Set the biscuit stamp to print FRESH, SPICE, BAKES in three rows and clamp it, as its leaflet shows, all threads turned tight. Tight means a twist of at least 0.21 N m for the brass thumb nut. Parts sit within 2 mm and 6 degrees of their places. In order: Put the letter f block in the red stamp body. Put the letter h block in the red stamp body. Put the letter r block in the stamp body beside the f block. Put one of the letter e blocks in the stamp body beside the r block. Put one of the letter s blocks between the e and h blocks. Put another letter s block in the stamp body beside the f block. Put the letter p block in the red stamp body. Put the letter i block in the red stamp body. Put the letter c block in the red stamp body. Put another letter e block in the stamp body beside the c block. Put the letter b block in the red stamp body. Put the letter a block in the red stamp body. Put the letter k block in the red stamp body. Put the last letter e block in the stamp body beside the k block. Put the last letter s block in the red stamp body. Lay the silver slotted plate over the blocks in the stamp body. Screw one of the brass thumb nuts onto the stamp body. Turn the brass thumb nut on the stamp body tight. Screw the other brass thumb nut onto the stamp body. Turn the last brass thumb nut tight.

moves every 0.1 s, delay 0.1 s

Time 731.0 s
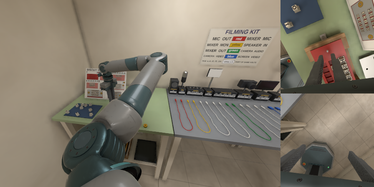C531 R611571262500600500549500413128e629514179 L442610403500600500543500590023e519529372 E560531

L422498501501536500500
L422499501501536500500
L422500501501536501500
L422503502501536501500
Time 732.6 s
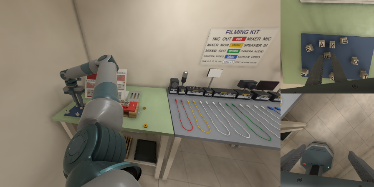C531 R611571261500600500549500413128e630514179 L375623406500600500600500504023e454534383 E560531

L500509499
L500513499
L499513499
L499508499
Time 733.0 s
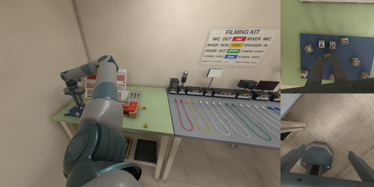C531 R611571262500600500549500413128e630514179 L376626406500600500600500504023e453535383 E560531

hold
hold
hold
L500498499500500500477
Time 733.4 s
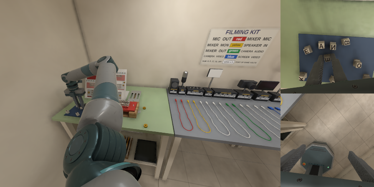C531 R611571262500600500549500413128e630514179 L375628406500600500600500504023e453536383 E560531

hold
L500497499
L500496498
L500492498
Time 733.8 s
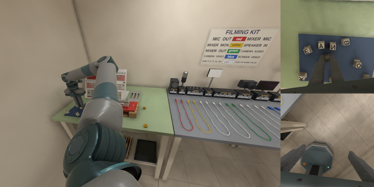C531 R611571261500600500549500413128e630514179 L376628406500600500600500504015e453535383 E560531

L500486498
L501473499501499499500
L503462499500498499500
L513455499500493500500
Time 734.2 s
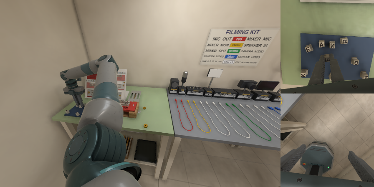C531 R611571261500600500549500413128e630514179 L376622406500600500600500505015e454534383 E560531

L526456498500487500500
L545465497500478500500e550486502
L560477496500471500500e562488501
L570489497499465500500e570494500
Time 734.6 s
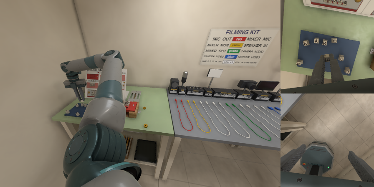C531 R611571262500600500549500413128e630514179 L386609406500600501598500522015e464528383 E560531

L575496496499463499500e573497496
L576499496499462499500
L577500496500462499500
L577499496500461499500
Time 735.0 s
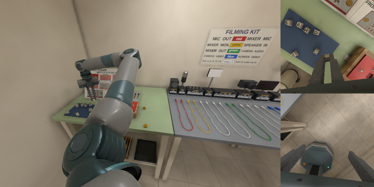C531 R611570262500600500549500413128e629514179 L414607405499600501576500565015e494526380 E560531

L577499495500461499500
L576499496499462499500
L572500496499464499500
L562502496499469499500
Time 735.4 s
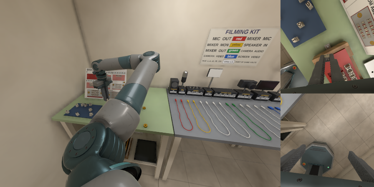C531 R611570262500600500549500413128e629514179 L440607404499600500539500592015e518530373 E560531

L548505497500475499500
L531506498500484499500
L516507498
L506504499500497499500
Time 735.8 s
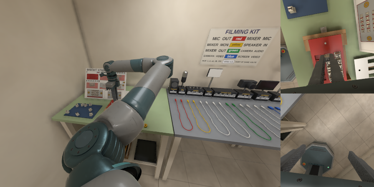C531 R611570262500600500549500413128e629514179 L453609403500600500517500599015e529533368 E560531

hold
hold
hold
L499504498
L499510498
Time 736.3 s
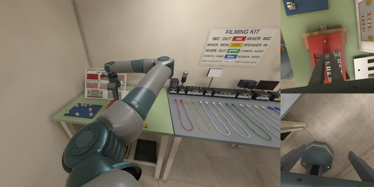C531 R611570262500600500549500413128e629514179 L454610403500600500516500599015e529534368 E560531

L499515498
L500515499
L500511499
L500508499
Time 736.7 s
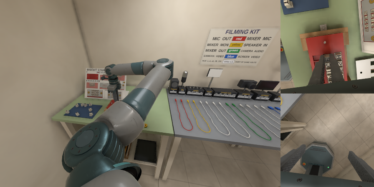C531 R611570262500600500549500413128e629514179 L454615403500600500516500599015e529536368 E560531

hold
hold
hold
hold
L499498499500500501510
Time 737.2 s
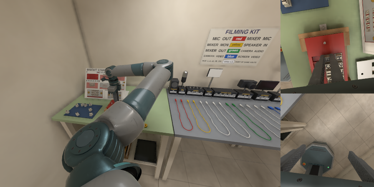C531 R611570262500600500549500413128e629514179 L454617403500600500516500599015e529537369 E560531

L499497499500500501508
L499491499
L499485499
L495481499500503500500
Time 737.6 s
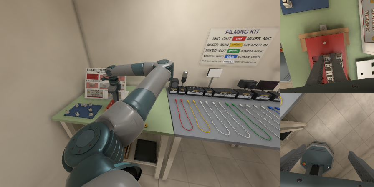C531 R611570262500600500549500413128e629514179 L453615403499600500516500599023e530537368 E560531

L487480501500508499500
L470485505500518499500
L453492509500528499500
L435497512501538500500
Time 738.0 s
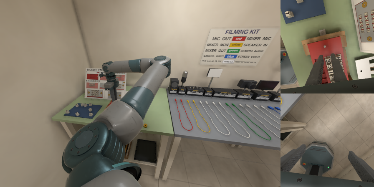C531 R611571262500600500549500413128e629514179 L445609405500600500533500594023e522532372 E560531

L425499514501544500500
L419499515501548500500
L418501516501549500500
L418507516501549501500
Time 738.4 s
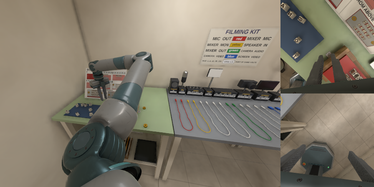C531 R611570262500600500549500413128e629514179 L419610411501600499577500564023e497529380 E560531

L420515515501547501500
L429525513501542501500
L443531511501534500500
L463528507501523500500
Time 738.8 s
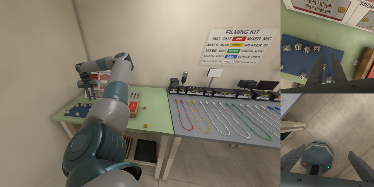C531 R611570262500600500549500413128e630514179 L395617416501600499598500518023e471533384 E560531

L480521504501513501500
L492510501
hold
L500500499501500500500
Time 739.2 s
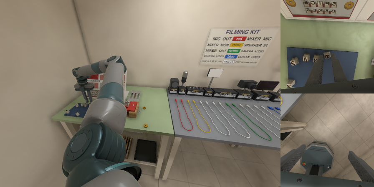C531 R611571261500600500549500413128e629514179 L390623417500600499600500506023e465535385 E560531

hold
hold
L500504499
L500509499500501500500
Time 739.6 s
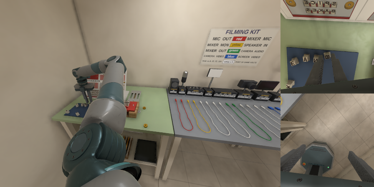C531 R611570261500600500549500413128e630514179 L390623417500600500600500506023e465535385 E560531

L500512499
L499512499
L500508499
hold
